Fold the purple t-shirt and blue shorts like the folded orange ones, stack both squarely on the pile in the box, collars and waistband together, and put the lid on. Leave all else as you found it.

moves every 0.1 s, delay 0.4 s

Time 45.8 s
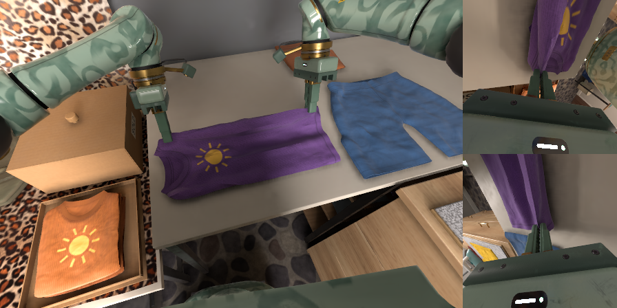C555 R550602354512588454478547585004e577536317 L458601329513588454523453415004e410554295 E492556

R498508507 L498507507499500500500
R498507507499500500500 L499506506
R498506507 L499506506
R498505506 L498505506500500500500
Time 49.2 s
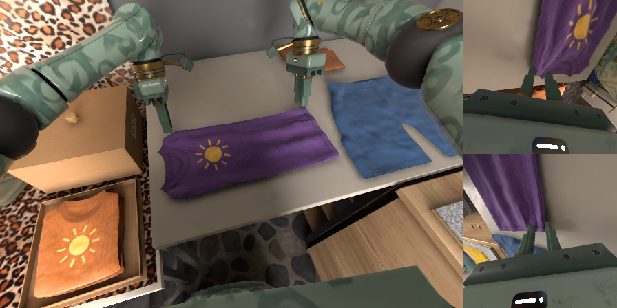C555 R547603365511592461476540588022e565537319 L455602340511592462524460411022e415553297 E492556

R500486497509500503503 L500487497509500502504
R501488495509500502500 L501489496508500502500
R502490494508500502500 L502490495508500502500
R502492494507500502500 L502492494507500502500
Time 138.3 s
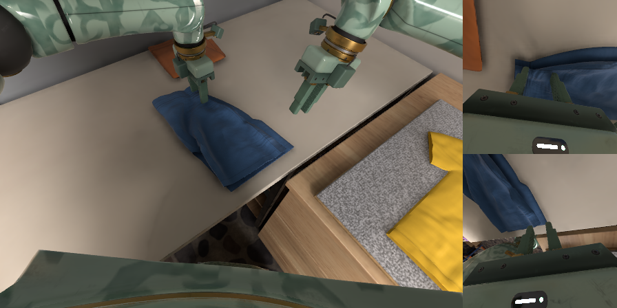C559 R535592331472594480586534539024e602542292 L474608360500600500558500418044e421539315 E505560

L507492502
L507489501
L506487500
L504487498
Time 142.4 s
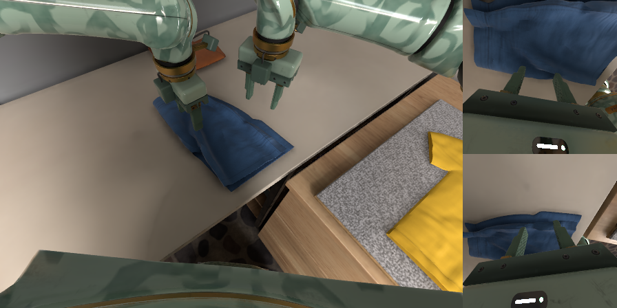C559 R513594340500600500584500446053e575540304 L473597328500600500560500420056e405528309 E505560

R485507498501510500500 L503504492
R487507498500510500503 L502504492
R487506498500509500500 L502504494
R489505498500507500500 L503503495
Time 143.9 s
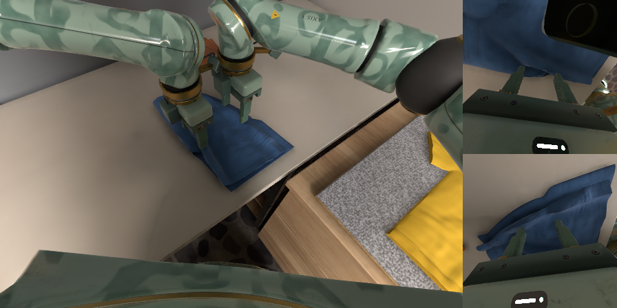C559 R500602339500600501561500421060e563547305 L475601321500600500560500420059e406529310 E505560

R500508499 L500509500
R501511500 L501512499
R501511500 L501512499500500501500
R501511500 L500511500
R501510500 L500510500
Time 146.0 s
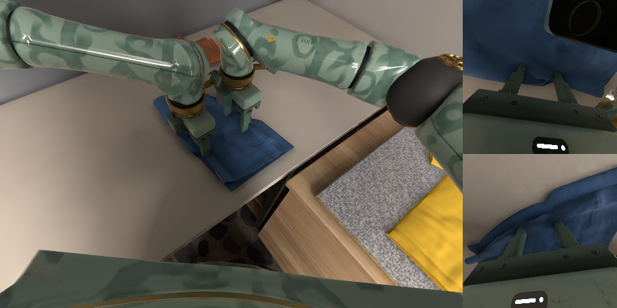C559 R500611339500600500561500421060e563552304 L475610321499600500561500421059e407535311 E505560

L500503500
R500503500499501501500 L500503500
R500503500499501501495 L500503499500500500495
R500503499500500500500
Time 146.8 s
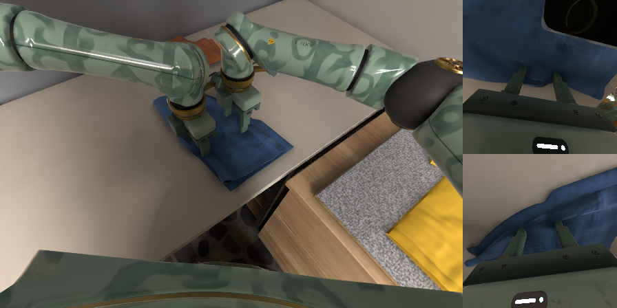C559 R500612340500600500561500420055e563553305 L476611321500600500561500421055e407536311 E505560

R500503500500500500494 L499503500500500501493
hold
R500504500500500500494 L499503500500500501494
hold
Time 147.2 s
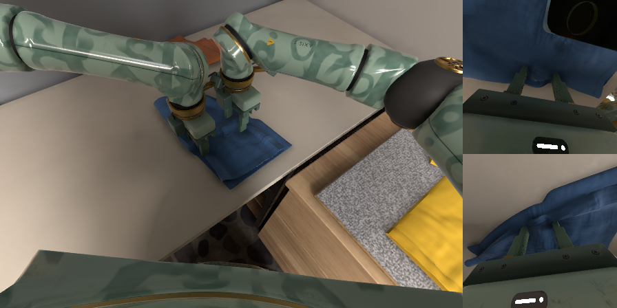C559 R500612340500600500561500421048e563553305 L476611321500600500561500421049e407536311 E505560

R500503500500500500494 L499503500500500500494
hold
R500503500500500500494 L499503500500500500494
hold
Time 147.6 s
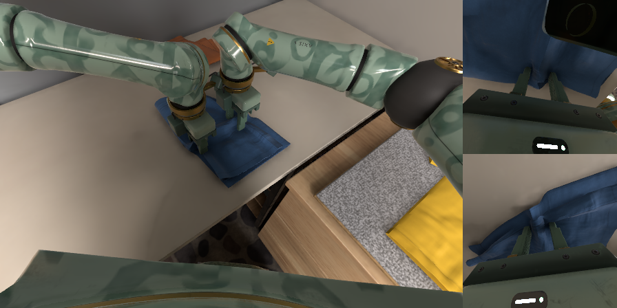C559 R500612340500600500561500421037e563553305 L476611321500600500561500421037e407536312 E505560

R500503500500500500493 L499503500500500501493
hold
R500504500499500501491 L499504500500500500491
R500503500
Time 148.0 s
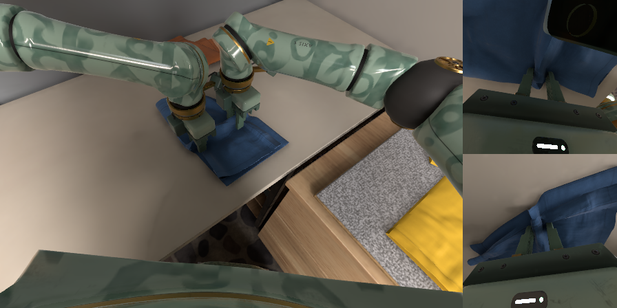C559 R500612340500600500561500421027e563553305 L476611321500600500561500421026e407536311 E505560

R501503500500500500494 L499503500500500501494
hold
R501504500500501500496 L499503500500500501496
hold
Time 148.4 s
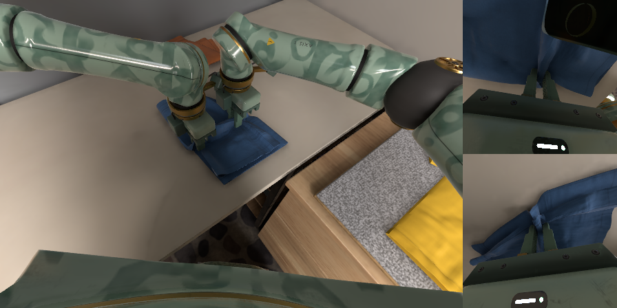C559 R500612340499600500561500421014e563553305 L476611321500600500561500421013e407536311 E505560

R501503500 L499504500500500500500
hold
R501504500500500499497 L499503499500500500497
hold
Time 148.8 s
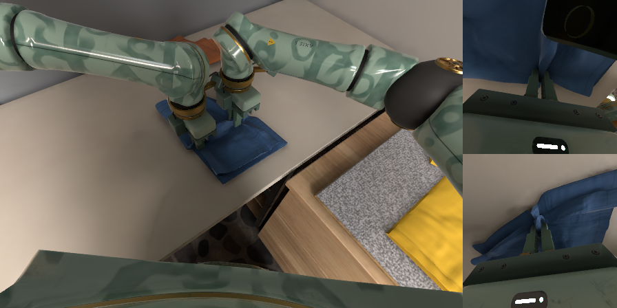C559 R500612340499600500560501420008e563553305 L476611321500600500561500421008e408536312 E505560

R501504500499500500497 L499503500500500501497
hold
L499503500500500500497
L499503499500500500497
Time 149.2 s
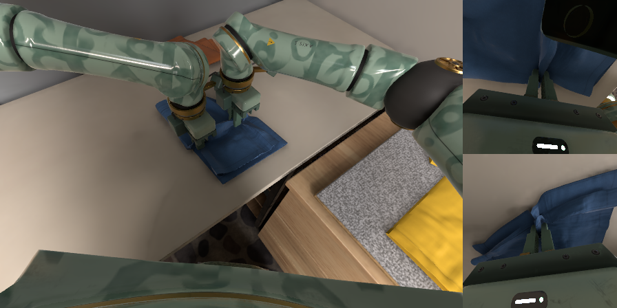C559 R500612340500600501560501420007e563553305 L476611321500600500561500420008e407536311 E505560

hold
R501503500
R501499500 L499499500
R501495500 L499494500
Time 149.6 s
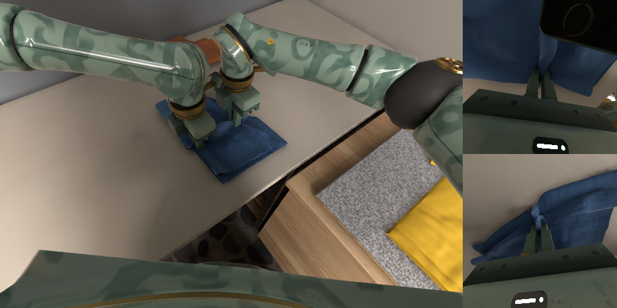C559 R500612340499600500561500420007e563553305 L476611321500600500561500420008e407536311 E505560

R501490500 L499490499500500500497
R501487499 L499487499
R501486499 L500486499500499500497
R500485500 L500485499
R500484500 L500484499
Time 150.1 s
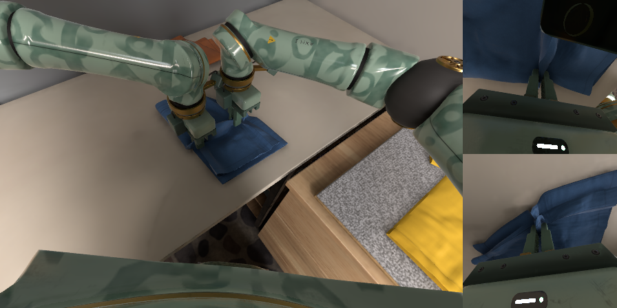C560 R500611339500600500560500420007e563552304 L476609321500600500560500420007e407534311 E505560

R500483499 L500484499
R501482499 L500483499
R501482500 L500482500
R500482500 L500481500
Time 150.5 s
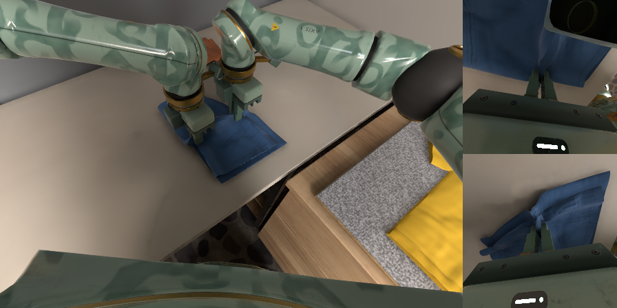C560 R500605339499600500560500420007e564548305 L475603321500600500561500421007e406530310 E505560

R500480500 L500481499
R501480499500500499500 L500481499
R501480499 L500480499
R500481499 L499480499
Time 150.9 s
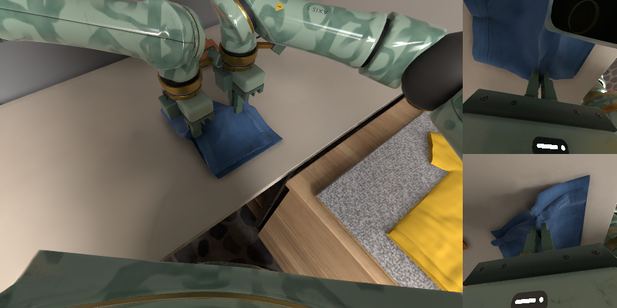C559 R500597339499600500560500420007e564543306 L475596321500600500561500421007e406525310 E505560

R500481500 L500481499
R500481500 L500481500499500500500
R501481499 L500480500
R501480499 L500480499
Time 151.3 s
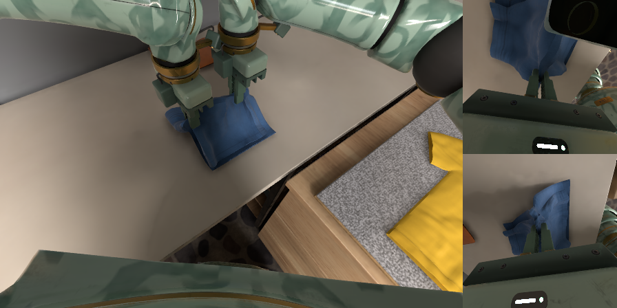C559 R500589339500600500560500420007e564537306 L475588321500600501561500421007e406520308 E505560

R500481499 L500482499
R500482500 L500483499
R500483500500499500500 L500483499
R500484499 L500484499
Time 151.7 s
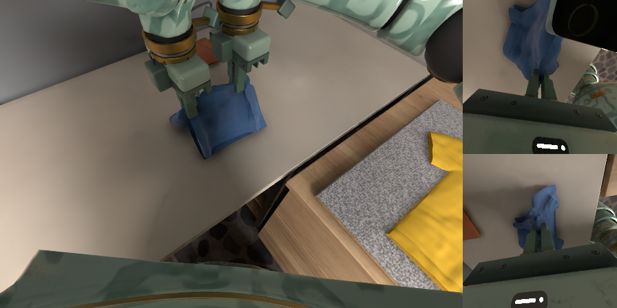C560 R500581339500600500560500420007e564532306 L476579321500600500561500421007e406515307 E505560

R500485499 L500484499
R500485499 L500485499
R501486499 L500486500
R501488500 L500488499
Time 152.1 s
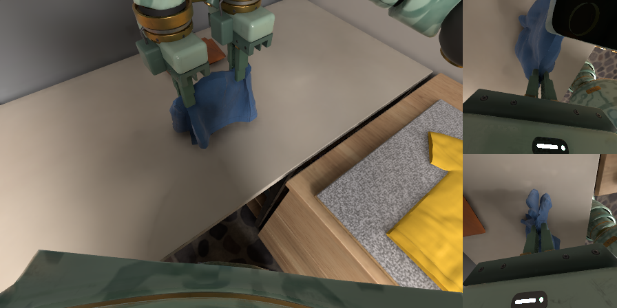C560 R500573340500600500561500421007e563527305 L476572321500600500561500421007e406510305 E505560

R500490500 L500489499
R500493499
hold
hold
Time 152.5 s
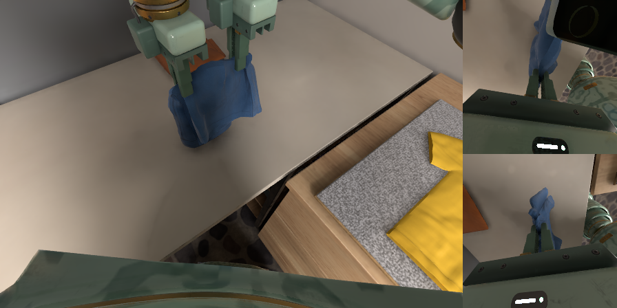C559 R500567339500600500561500421007e562523305 L476566321500600500561500421007e406507304 E505560

L500499499
hold
hold
hold
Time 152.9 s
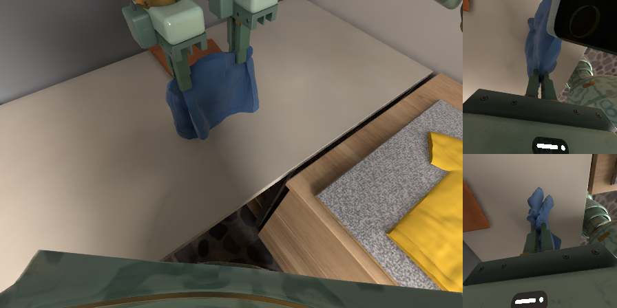C559 R500565339500600500561500421007e562522305 L476564321500600500561500421007e406506304 E505560

hold
hold
hold
hold
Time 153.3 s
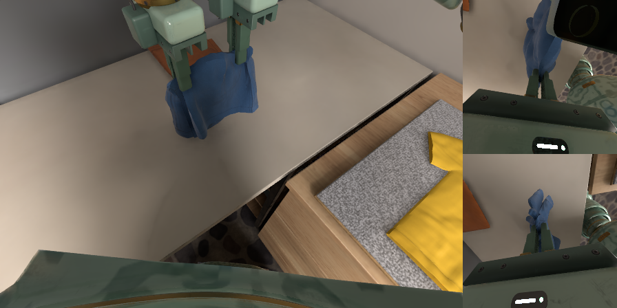C559 R500565339500600500561500421007e562522305 L476564321500600500561500421007e406506303 E505560

hold
hold
hold
hold
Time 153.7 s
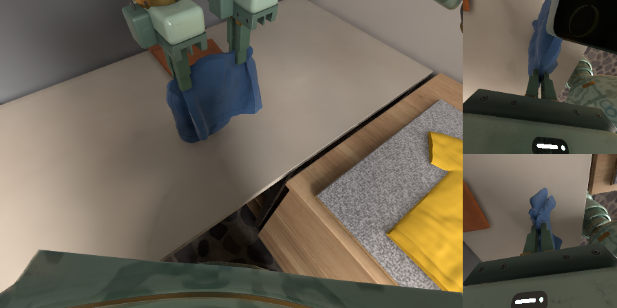C559 R500565339500600500561500421007e562522305 L476564321500600500561500421007e406506303 E505560

hold
hold
hold
hold
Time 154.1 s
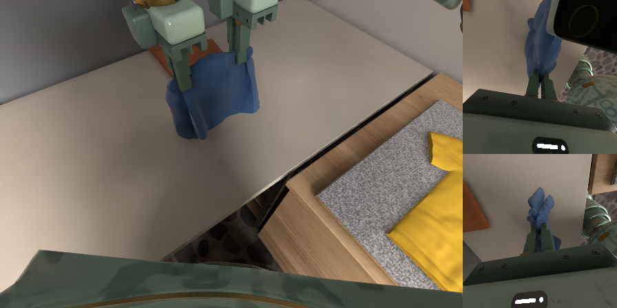C559 R500565339500600500561500421007e562522305 L476564321500600500561500421007e406506303 E505560

hold
hold
hold
hold
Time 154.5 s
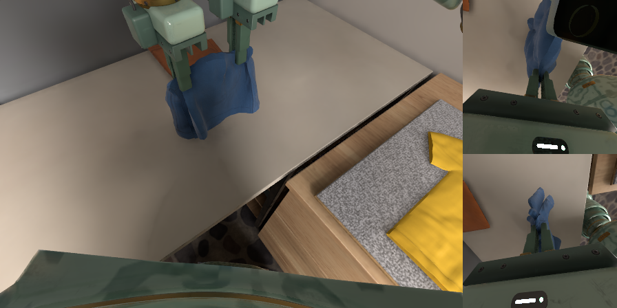C559 R500565339500600500561500421007e562522305 L476564321500600500561500421007e406506303 E505560

hold
hold
hold
hold
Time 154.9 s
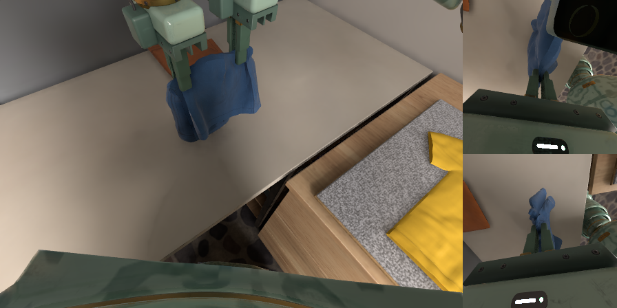C559 R500565339500600500561500421007e562522305 L476564321500600500561500421007e406506303 E505560

hold
hold
hold
hold
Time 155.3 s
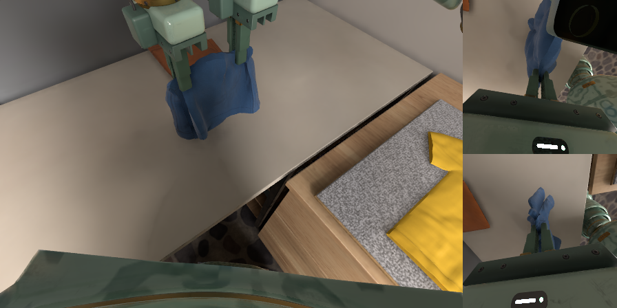C559 R500565339500600500561500421007e562522305 L476564321500600500561500421007e406506303 E505560

hold
hold
hold
hold
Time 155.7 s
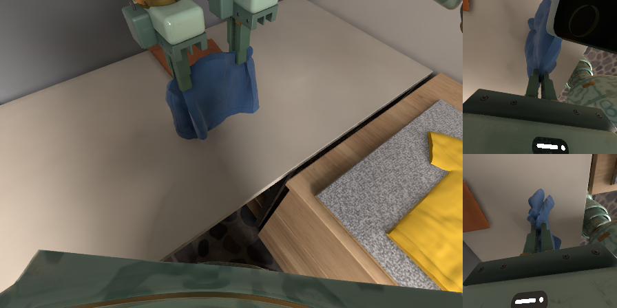C559 R500565339500600500561500421007e562522305 L476564321500600500561500421007e406506303 E505560

hold
hold
hold
hold
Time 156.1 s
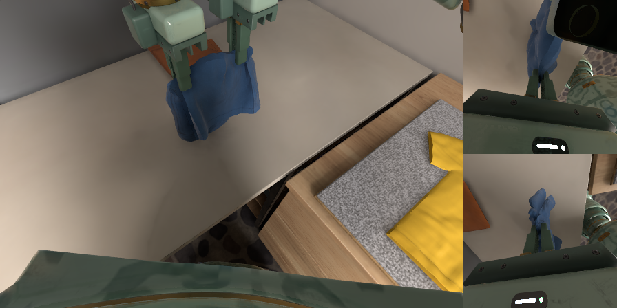C559 R500565339500600500561500421007e562522305 L476564321500600500561500421007e406506303 E505560

hold
hold
hold
hold
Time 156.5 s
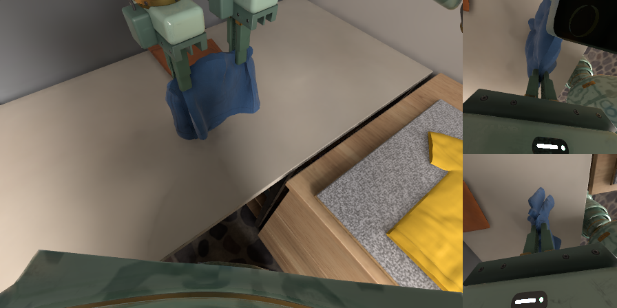C559 R500565339500600500561500421007e562522305 L476564321500600500561500421007e406506303 E505560

B497502505
B493504515
R499499499501500499500 B488507526
B483510535
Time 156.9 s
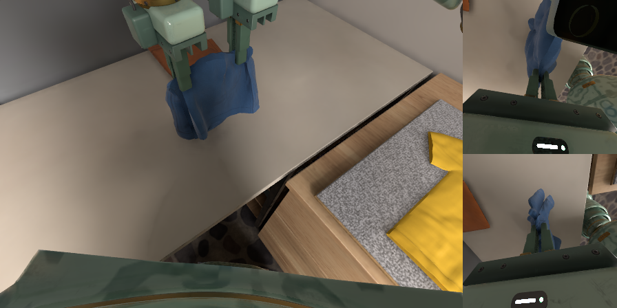C559 R500565339500600500561500421007e562522305 L476564321500600500561500421007e406506303 E505560

B479512544
B475514552
B471516559
R499499498500500500497 B468518566
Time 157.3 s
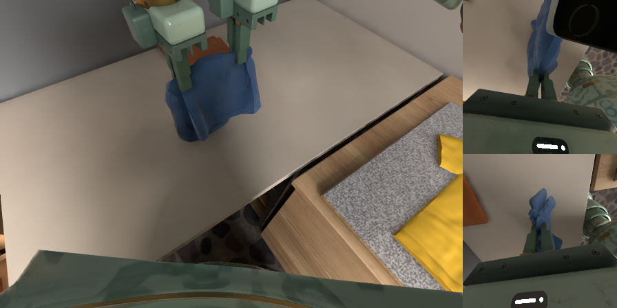C560 R500565340500600500561500421007e559522304 L475564321500600500561500421007e404506301 E505560

B465519572
B463520576
L500499499 B461521579
B460521581
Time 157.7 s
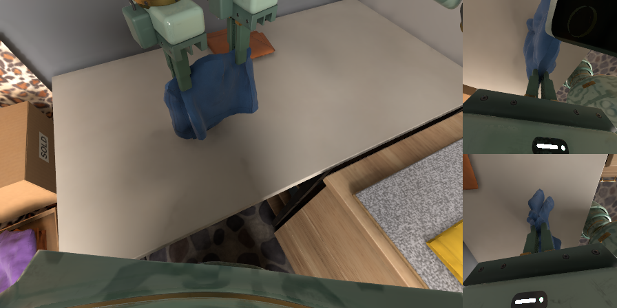C560 R500565340500600500561500420007e558522304 L475564321500600500561500421007e402506299 E505560

B460521582
B461521581
B461521579
B463520575
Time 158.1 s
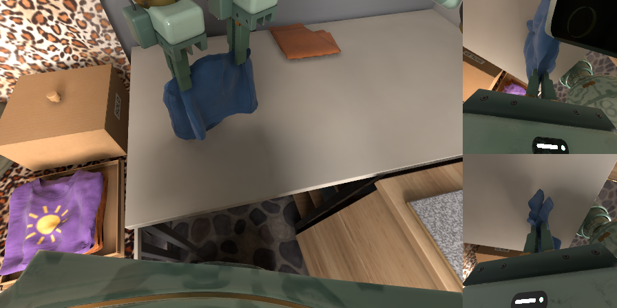C560 R500565339500600500561500420007e557522304 L475564321500600500561500421007e402506298 E505560

B466519570
B469517564
B472516558
B476514550
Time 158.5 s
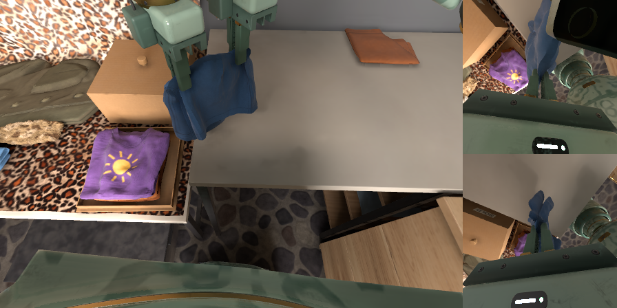C560 R500565339501600500561500420007e558522304 L475564321500600500561500421007e402506299 E505560

R501499500 B480512542
B484509533
B489506522
B494504512
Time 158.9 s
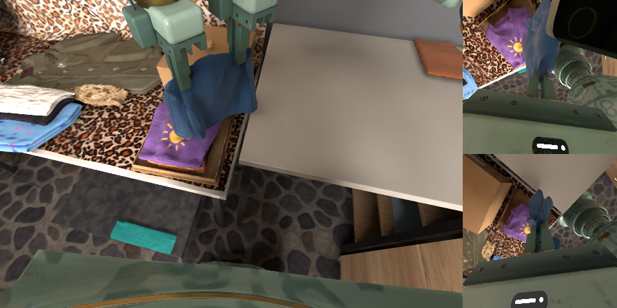C559 R500565340501600500561500420007e560522305 L475564321500600500561500421007e404506301 E505560

hold
hold
hold
hold
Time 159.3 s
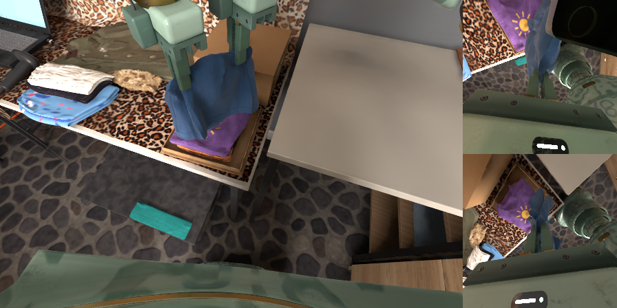C559 R500565340501600500561500420007e562522305 L476564321500600500561500421007e406506303 E505560

hold
hold
hold
hold
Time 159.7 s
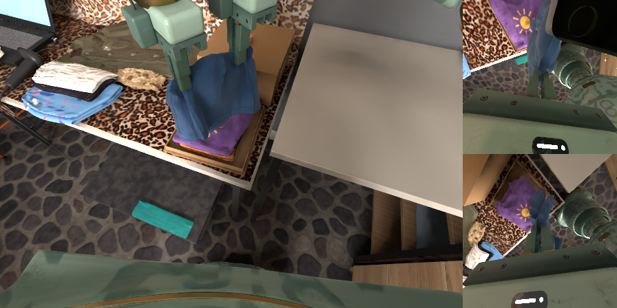C560 R500565340500600500561500420007e562522304 L475564321500600500561500421007e406506303 E505560

hold
hold
hold
hold
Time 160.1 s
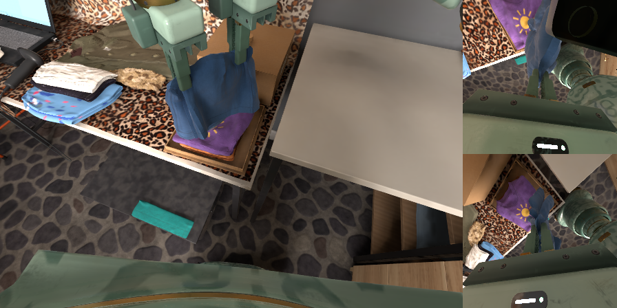C560 R500565340500600500561500420007e562522304 L475564321500600500561500421007e406506303 E505560

hold
hold
hold
hold
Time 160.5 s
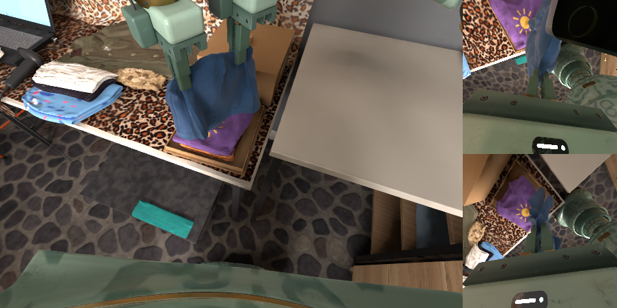C559 R500565340500600500561500420007e562522305 L475564321500600500561500421007e406506303 E505560

hold
hold
hold
hold
